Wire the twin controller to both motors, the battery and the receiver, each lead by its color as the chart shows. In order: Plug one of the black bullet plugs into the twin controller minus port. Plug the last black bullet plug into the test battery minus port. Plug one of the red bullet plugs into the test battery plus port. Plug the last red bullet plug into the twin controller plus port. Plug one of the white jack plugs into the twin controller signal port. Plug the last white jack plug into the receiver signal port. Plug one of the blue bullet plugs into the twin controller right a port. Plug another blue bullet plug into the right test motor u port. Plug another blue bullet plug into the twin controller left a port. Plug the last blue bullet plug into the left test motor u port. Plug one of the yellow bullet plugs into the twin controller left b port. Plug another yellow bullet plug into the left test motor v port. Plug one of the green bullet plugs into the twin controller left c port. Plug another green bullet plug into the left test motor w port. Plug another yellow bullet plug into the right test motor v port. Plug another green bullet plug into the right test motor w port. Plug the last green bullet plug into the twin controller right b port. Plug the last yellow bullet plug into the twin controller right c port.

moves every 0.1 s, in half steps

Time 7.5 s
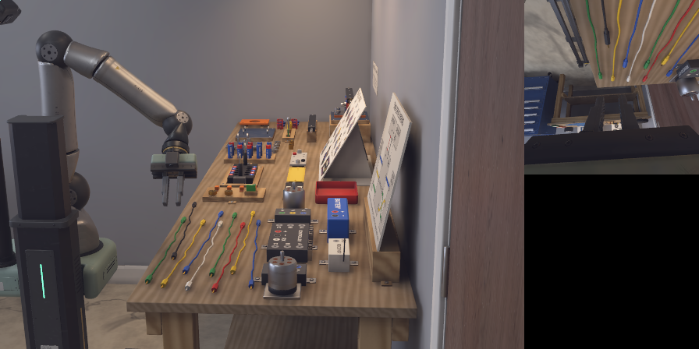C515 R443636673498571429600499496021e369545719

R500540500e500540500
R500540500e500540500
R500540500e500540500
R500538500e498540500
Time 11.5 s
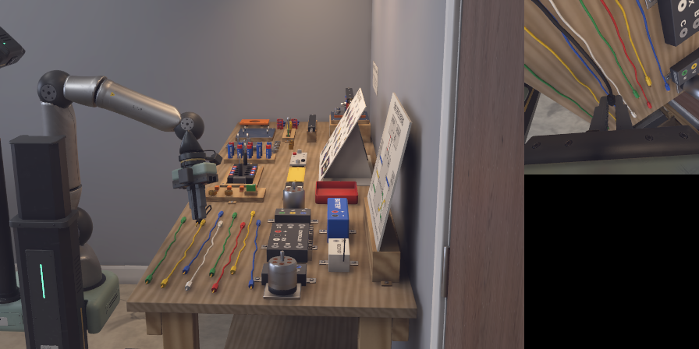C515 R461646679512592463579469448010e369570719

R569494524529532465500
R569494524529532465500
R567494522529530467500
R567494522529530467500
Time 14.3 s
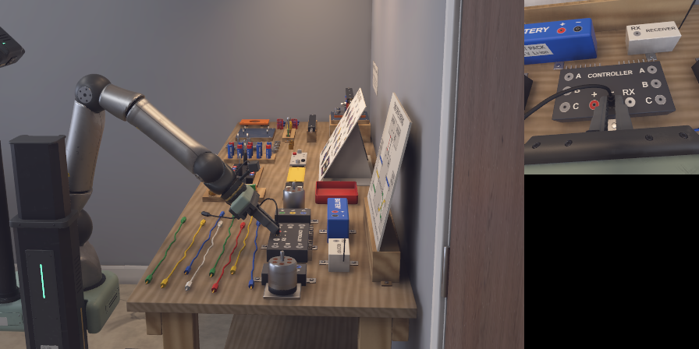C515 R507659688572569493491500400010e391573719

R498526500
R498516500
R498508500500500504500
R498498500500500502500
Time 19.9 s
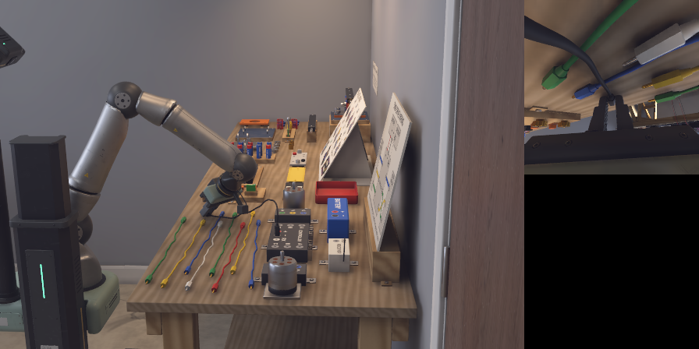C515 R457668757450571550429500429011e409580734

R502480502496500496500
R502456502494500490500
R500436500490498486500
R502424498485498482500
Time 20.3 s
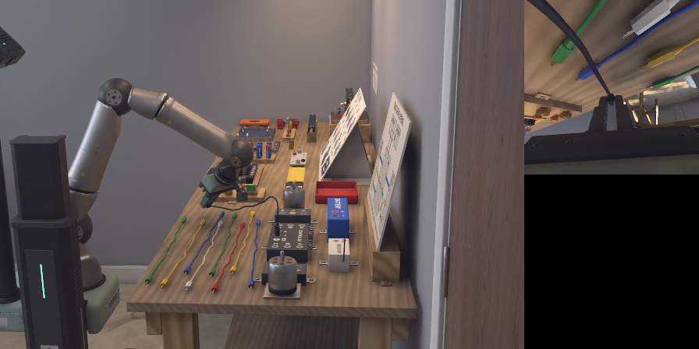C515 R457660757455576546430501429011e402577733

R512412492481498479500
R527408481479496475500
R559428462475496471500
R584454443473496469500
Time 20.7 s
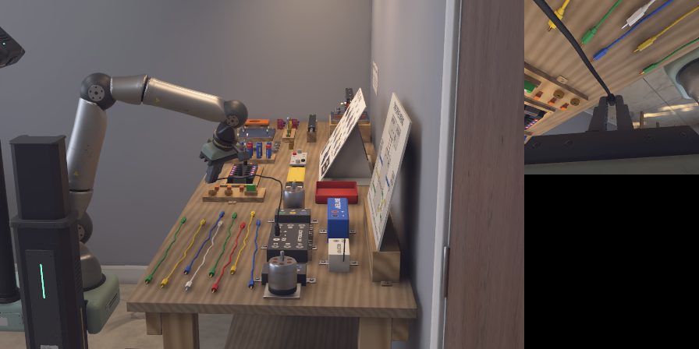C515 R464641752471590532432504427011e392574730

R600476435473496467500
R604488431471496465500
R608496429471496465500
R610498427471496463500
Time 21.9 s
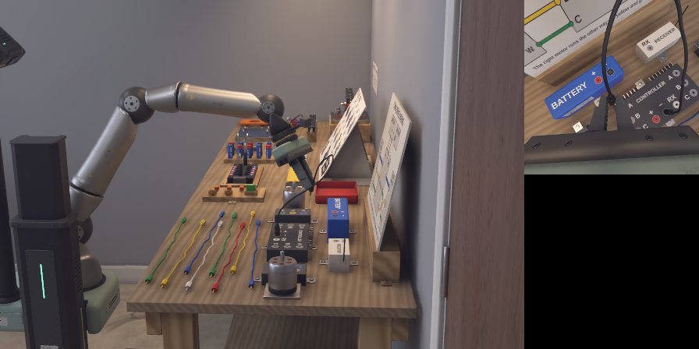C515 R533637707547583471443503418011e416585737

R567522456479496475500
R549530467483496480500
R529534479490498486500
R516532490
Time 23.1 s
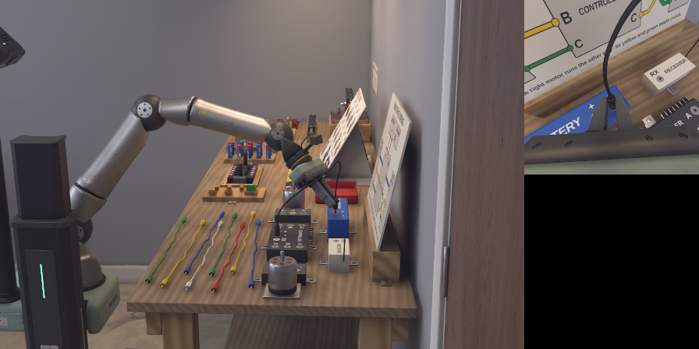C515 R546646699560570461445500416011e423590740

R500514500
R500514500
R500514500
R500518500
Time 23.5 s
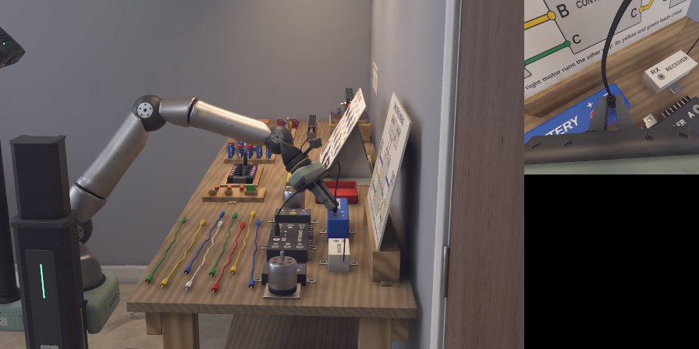C515 R545648699560570461445500417011e423590741

R500522500
R500524500
R500528500502500504500
hold
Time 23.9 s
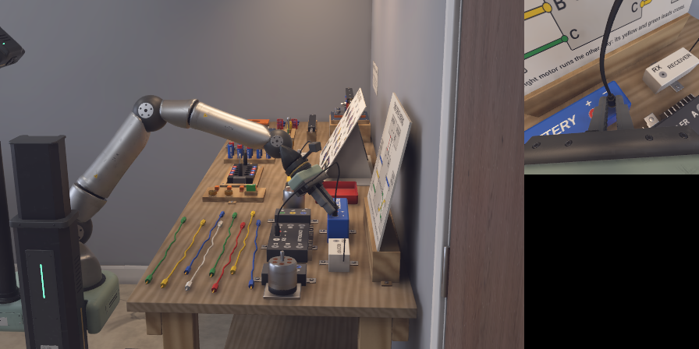C515 R545650699561569461445501416011e424591741

hold
R500508500
R500498500500500502500
R500496500
hold
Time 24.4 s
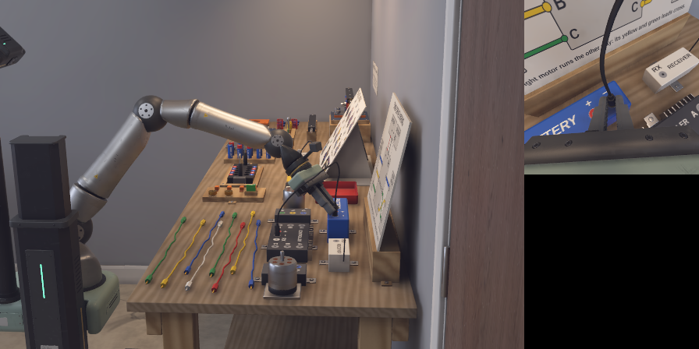C515 R545650699560570461445500417011e424591741

hold
R500496500500500500510
hold
hold
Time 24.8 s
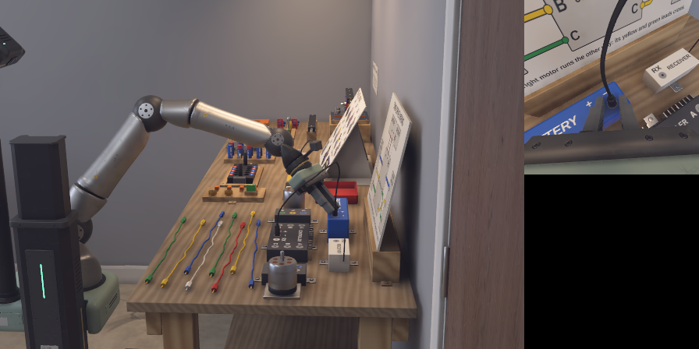C515 R546650699560570461445500416021e424591741

hold
R492492506
R476476517
R457464527
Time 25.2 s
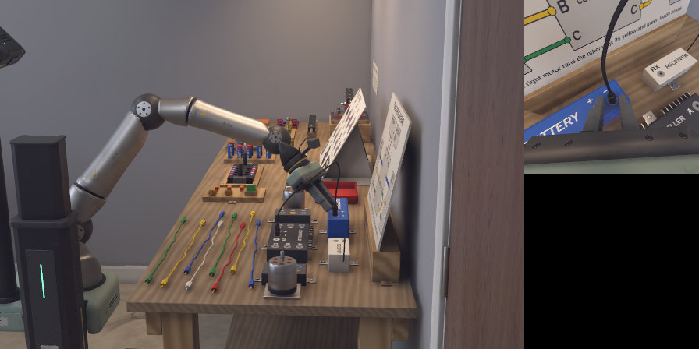C515 R543647701560570461445500416021e421589742

R441462538e436462508
R433468546496494508500e432460500
R431480546491482520500e440466492
R423494544485472530500
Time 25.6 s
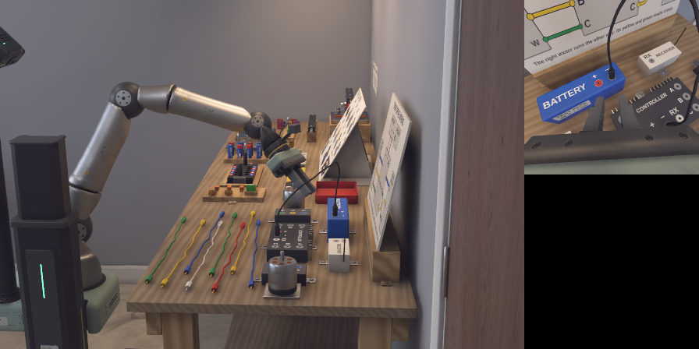C515 R529640710558573462451494413021e407581742

R407502541483466539500
R398506517481464543500
R401510473481464543500
R410514437481462543500
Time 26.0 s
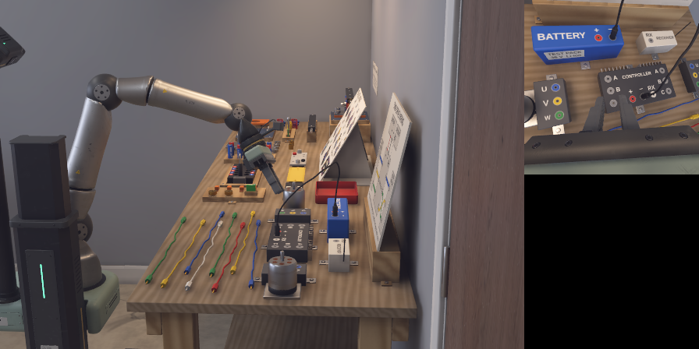C515 R508641712544582465481471406021e393574734

R417516416481462543500
R421516410481462545500
R423514410481462545500
R425514408479462543500
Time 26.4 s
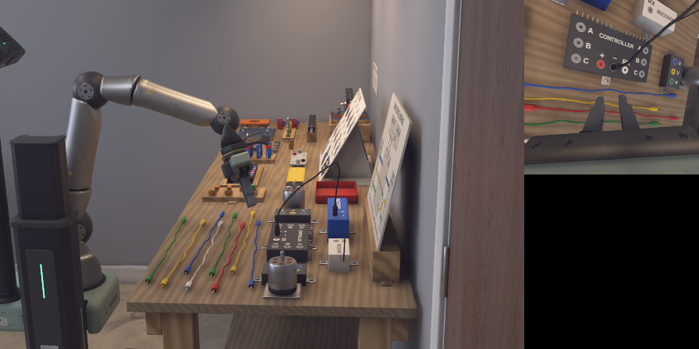C515 R490645693527589463521457412021e387572727

R425516408479464541500
R433514404481464541500
R445510398481462543500
R463508389479462543500
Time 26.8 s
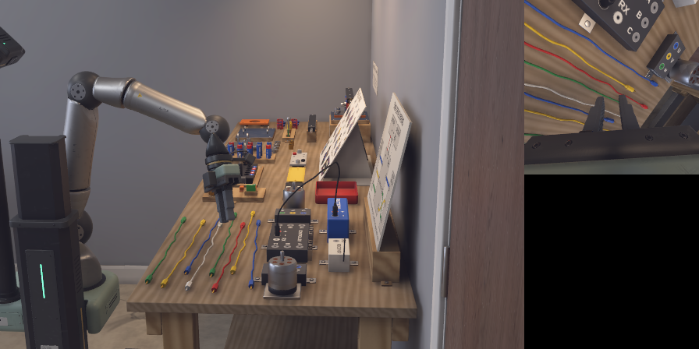C515 R476648671511589455558458430021e386572724

R479506387479464543500
R491504382481464543500
R495502382481462541500
R495504386481462539500
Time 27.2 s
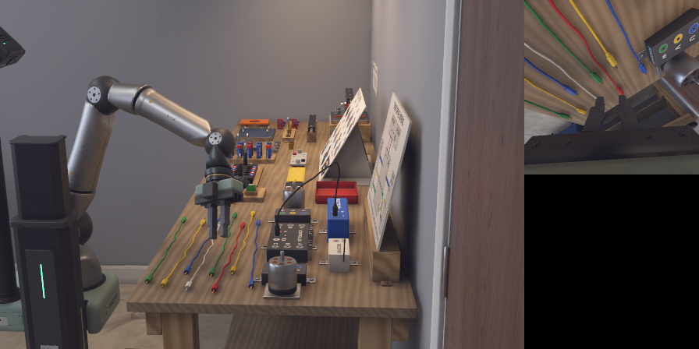C515 R473649645498583444586473456021e399575723

R495506392481464539500
R497518408483468535500
R500534432485472528500
R501542458489478520500
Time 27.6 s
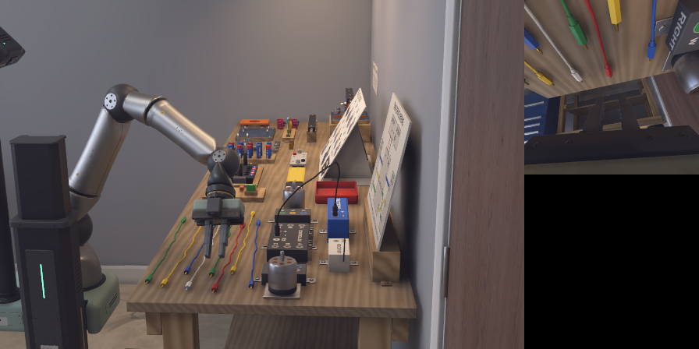C515 R471653625492574433598494481021e411580719

R501542482492486512500
R500530494494494506500
R502514500
hold
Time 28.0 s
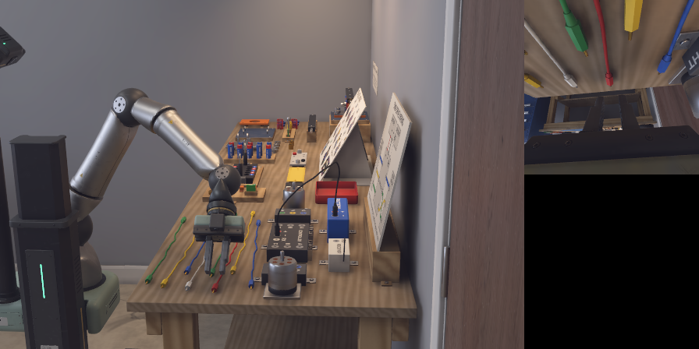C515 R472660623491570429599500488021e415583720

hold
R500522502502500500496
R500540502
R500542502
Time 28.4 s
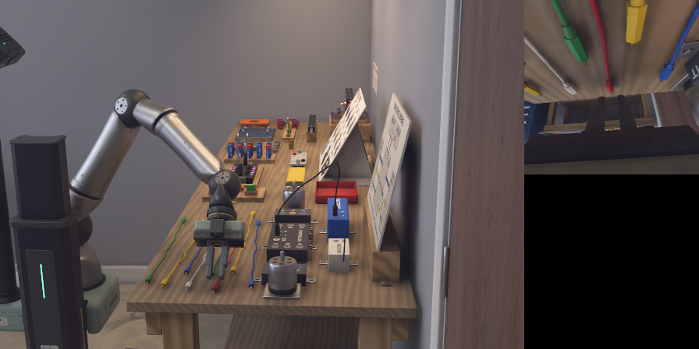C515 R472664623491571430599500488017e417584720

R500532502
R500516500
R500506500
hold
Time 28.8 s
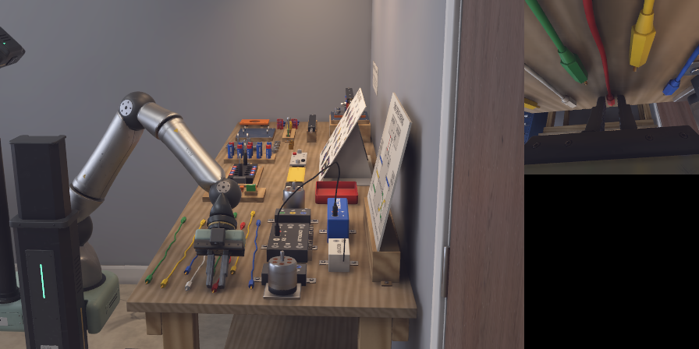C515 R472668623491571430599500488017e419585720

R500500500500500498483
hold
hold
hold
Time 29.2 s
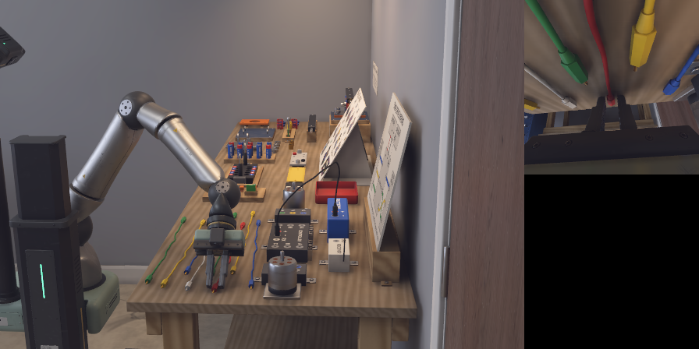C515 R472668623492571430599499488012e419585720

hold
hold
hold
hold
R502478500506504496500
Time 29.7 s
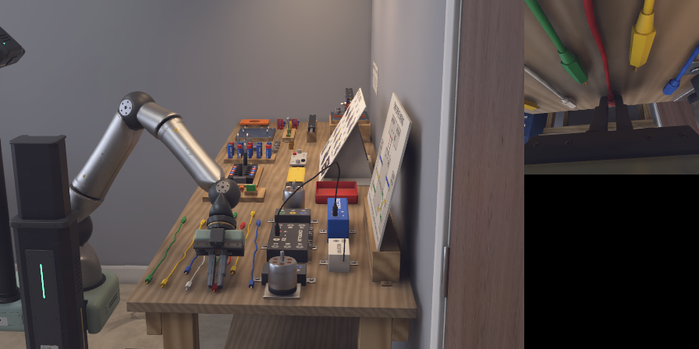C515 R472668623492571430599499487010e419585720

R502454502510508490500
R502436508515516482500
R507430520519522477500
R511432542523526471500
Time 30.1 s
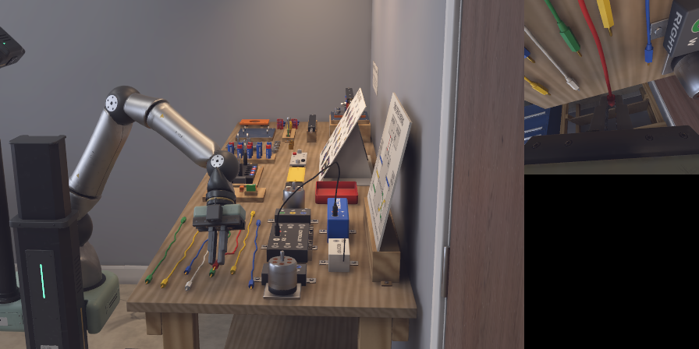C515 R473654626495580441595486473010e411581717

R518442569527528467500
R521462587529530465500
R523482595529532465500
R521490599529532465500
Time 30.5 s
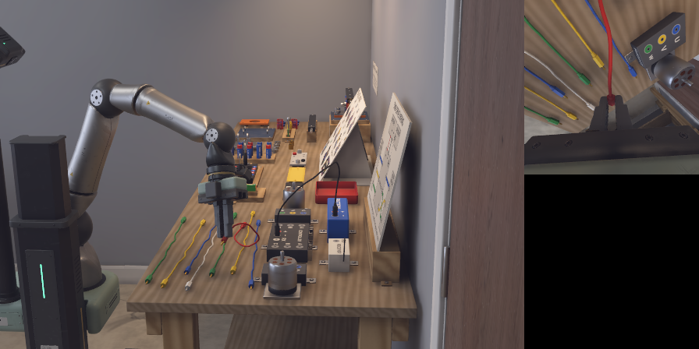C515 R477646646506591459580471447010e401576718

R519492599531532465500
R519492597531530465500
R521494597529530465500
R519494597529532465500
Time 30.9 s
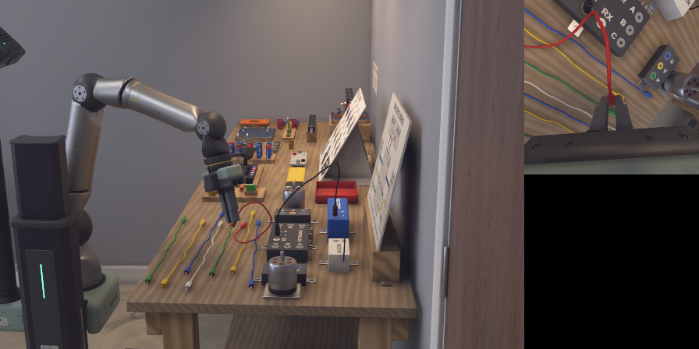C515 R482644668524594477555467423010e389573720

R517494596531532465500
R517494596531530465500
R519496593529530465500
R533500587529530463500
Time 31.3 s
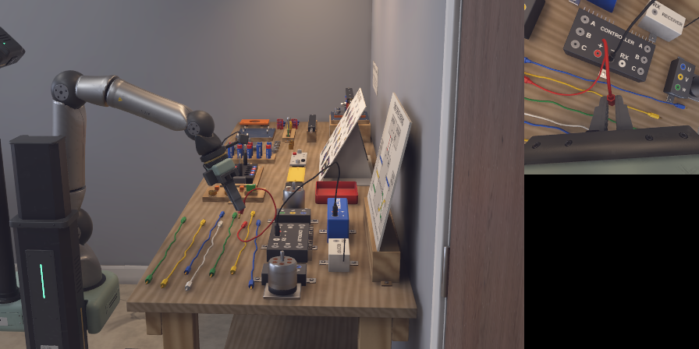C515 R486643689545589489526475407010e376570719

R548504575529530463500
R567510546529530465500
R578516516527528467500
R574526498523524471500
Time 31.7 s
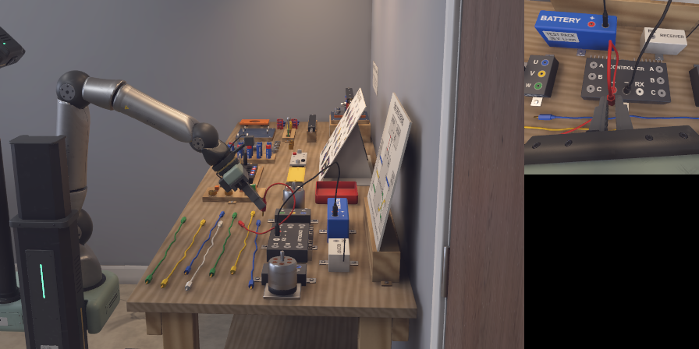C515 R501646697565576495500493400010e379571721

R558530490517520475500
R534530489512514486500
R516528494506508494500
R506518496
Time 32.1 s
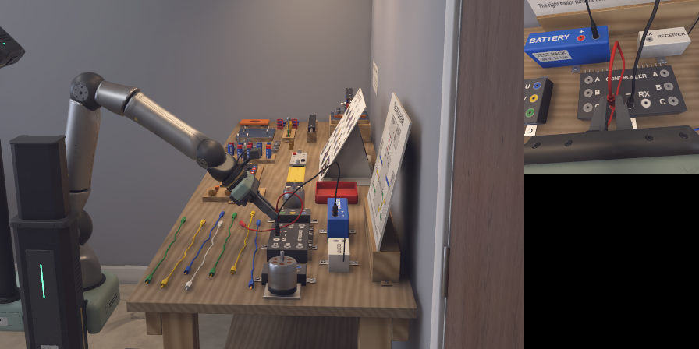C515 R508652696571570494491501400010e387572722

hold
hold
hold
R502508500498500500500
R502514500
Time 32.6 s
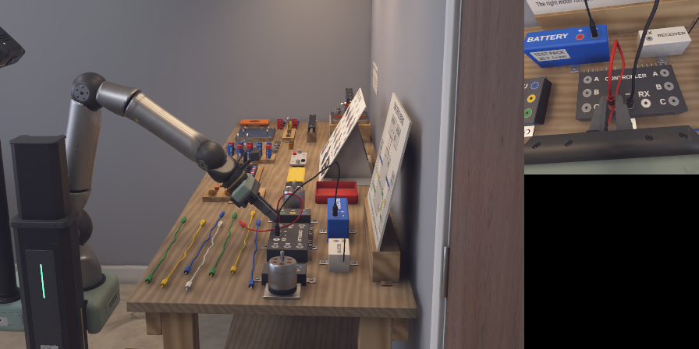C515 R508653696571570494491501400010e388572722

R502516498498500500500
R500512498
R500512500
R500514500
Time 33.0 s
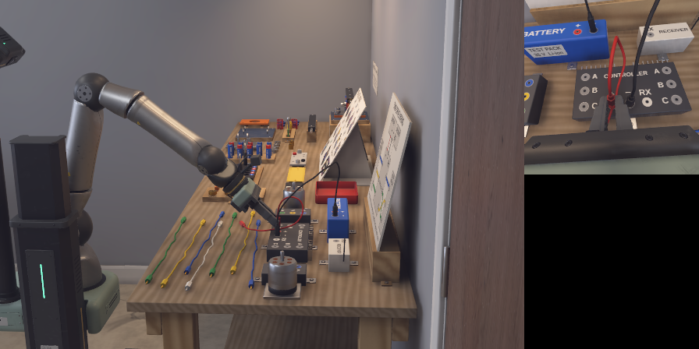C515 R508656696571570493491500400010e390573722

R500518500
R498520500
R498522500500498504500
R498526500
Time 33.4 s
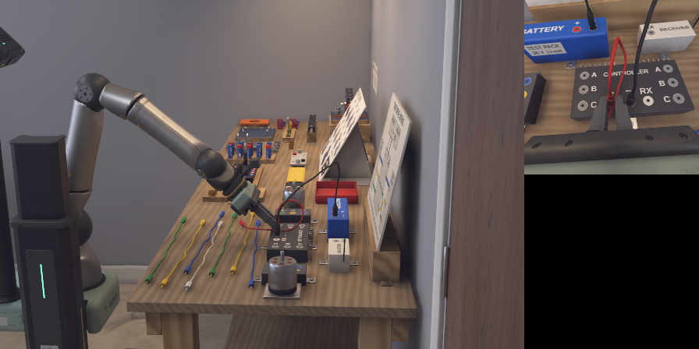C515 R508658696572569493491500400010e391573722

R498526500
R498520500
R500510500500500504500
R500502500
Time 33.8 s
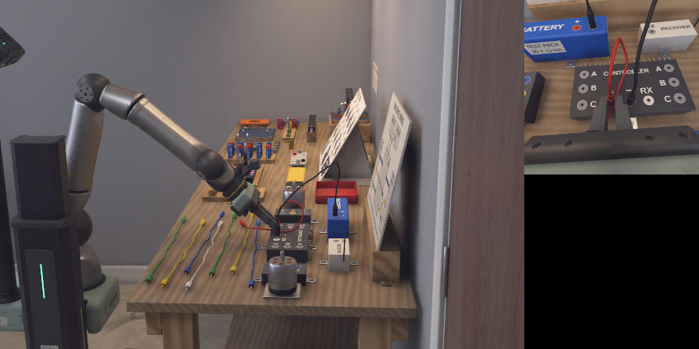C515 R508659696572569493491500400010e391573721

R500500500
hold
hold
hold
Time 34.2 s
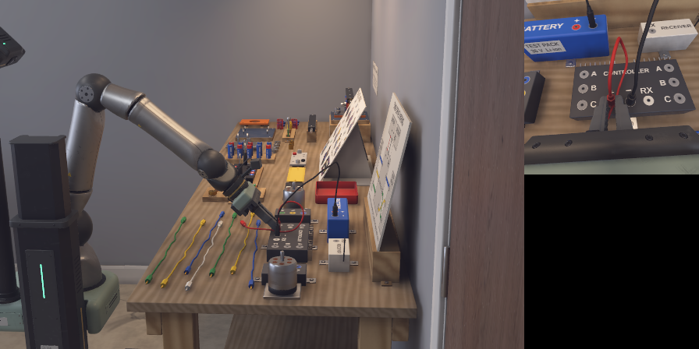C515 R508659696571570494491500400010e391573722

hold
hold
R500496500
R500494500
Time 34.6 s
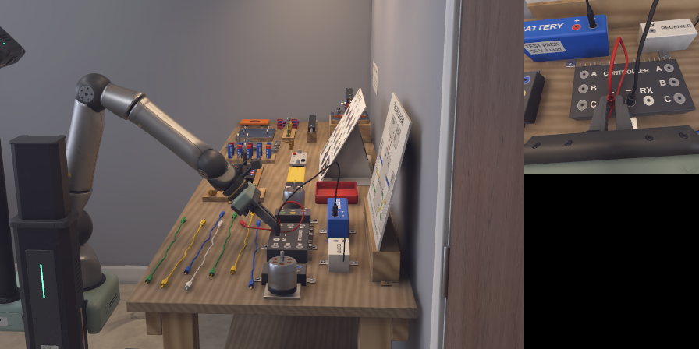C515 R508658696571570494491500400010e391573722

R500492500
R500490500500498498500
R500488500
R500486500
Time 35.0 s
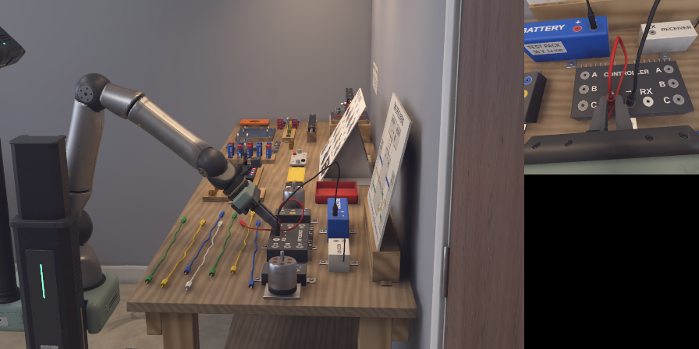C515 R508657696571570494492500400010e390573722

R500490500
R500488500
R500486500
R498484500
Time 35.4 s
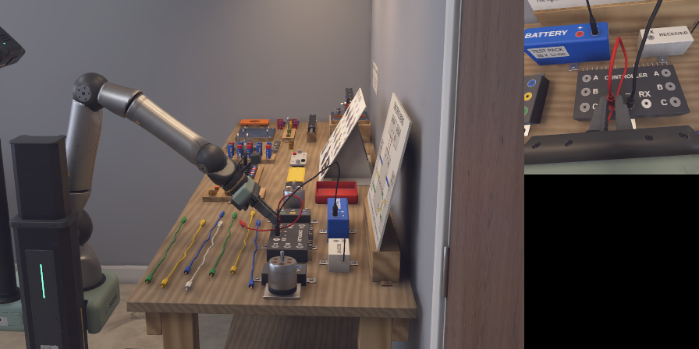C515 R508654696571570494492500400010e389572722

R498490500
hold
hold
R500500500
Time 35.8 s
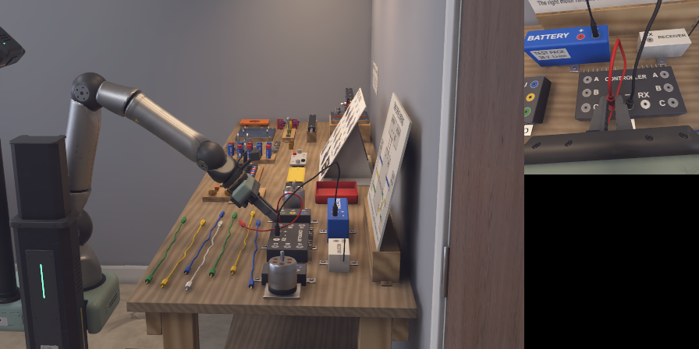C515 R508653696571570494492500400010e388572722

hold
hold
R484500500
R462498499
